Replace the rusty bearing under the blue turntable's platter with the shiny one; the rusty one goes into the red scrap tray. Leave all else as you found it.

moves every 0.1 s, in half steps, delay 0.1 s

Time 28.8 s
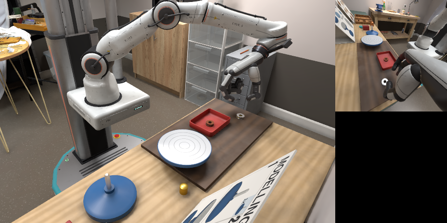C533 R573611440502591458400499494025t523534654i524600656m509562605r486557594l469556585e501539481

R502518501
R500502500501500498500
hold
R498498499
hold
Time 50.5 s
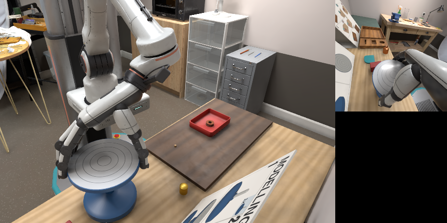C533 R470597342506593463402498479136t521487674i530660670m505657674r482652671l460650643e445506460

R499506504
R499506504
R499506502
R499506502
R499506502
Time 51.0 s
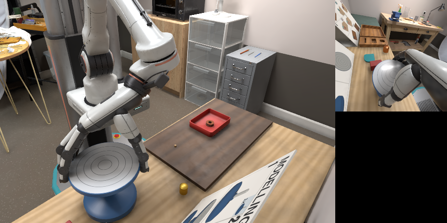C533 R470600342507593463402499479136t521487674i530660670m505657674r482652671l460650643e445506459

R499506502
R499504502
R499504504t502536504m502490501r500492503
R499504504
R499504502
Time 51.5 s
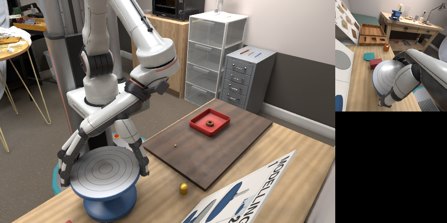C533 R470603342507593463402499479136t521487674i530660670m505657674r482652671l460650643e446507458

hold
Ri498482505r501494502
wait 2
R497500501t500522504i499489504m501494501r501496501
Rt500504501i500498501m500499500r500499500
Rt500499500i500501500m500501500r500501500l500501499
Rt500499499i500501499m500502499r500501499l500502499
R499500502t500499499i500502498m500502498r500502499l500503498
Rt500499499i500502498m500503498r500503498l500503498
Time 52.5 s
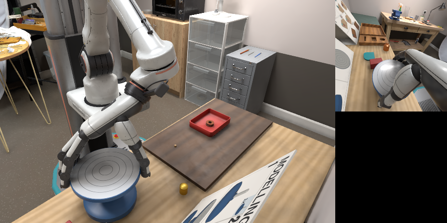C533 R469604342507593463402499479136t522484673i530662669m505659673r481654671l460651642e446507458

Rt500491495i500508493m500507494r500510493l500510493
Rt501481491i500513489m501512491r501510492l500514489
Rt503480491i500512490m501511491r501515488l499512490
Rt501486493i500506495r501510492l499507493
Rt498493495i500500501r500508494l499504496
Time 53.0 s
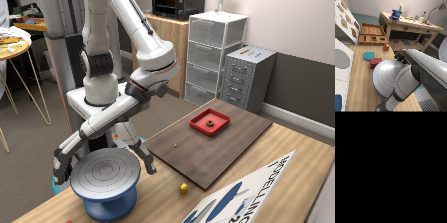C533 R470604342506593463402499479136t523466665i530674658m506671663r482666661l460666631e446507458

Ri500497503m500501499
R499492502t498497495i500500499m500504496r500505496l499505495
R499474502t500499496i500501498
R499452504i500502498
R496430511t500500498
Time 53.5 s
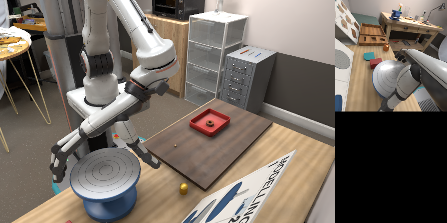C533 R470602342506593463402499479136t521457657i530675657m506676658r482677653l458671626e446507458

R494416523
R491418542
R488424555
R485430565
R484442562
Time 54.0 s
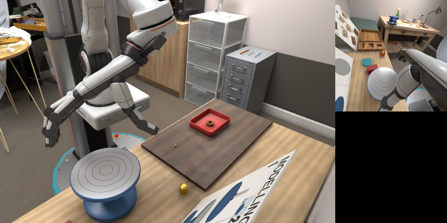C533 R468582350507593463402499479136t521457655i530676656m506677657r482677652l458672625e439502470

R488458549
R493476531
R497490514
hold
hold
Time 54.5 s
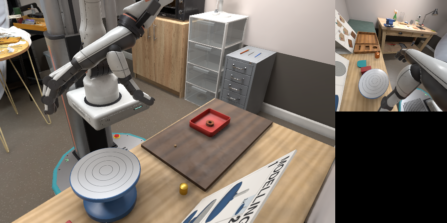C533 R465572362507593463402499479136t521457655i530676656m506677657r482677652l458672625e433500480

R497500501
hold
hold
hold
hold
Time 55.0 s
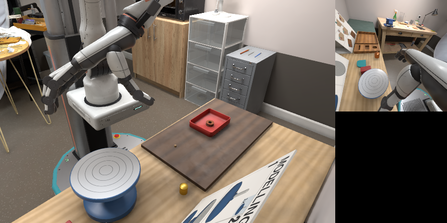C533 R465572362507593463402499479136t521457655i530676656m506677657r482677652l458672625e433500480

hold
hold
hold
hold
hold
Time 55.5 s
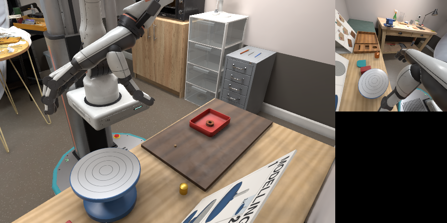C533 R465572362507593463402499479136t521457655i530676656m506677657r482677652l458672625e433500480

done
